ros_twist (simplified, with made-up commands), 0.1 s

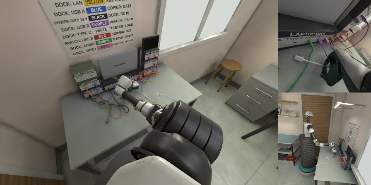R 424 -547 821, 0 0 -100, 10 -99 0, 0, tips 18 39 104, 20 51 105, 6 44 63, -10 41 57, -22 42 51. Base. Head -56 48. Camera 41 -70 1496, 36 -55 -75, -83 -56 1

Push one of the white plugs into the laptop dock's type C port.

twist: {linear: {x: 0.000, y: 0.000, z: 0.000}, angular: {x: 0.00, y: 0.00, z: 0.00}}
gripper: {position: 0.000}
thumb: {thumb_x: 0.000, thumb_y: 0.000, thumb_z: 0.000}
index: {index_x: 0.000, index_y: 0.000, index_z: 0.000}
middle: {middle_x: 0.000, middle_y: 0.000, middle_z: 0.000}
ring: {ring_x: 0.000, ring_y: 0.000, ring_z: 0.000}
little: {little_x: 0.000, little_y: 0.000, little_z: 0.000}
cmd_vel: {linear: {x: 0.000, y: 0.000}, angular: {z: 0.00}}
head: {pan: 0.00, tilt: 0.00}
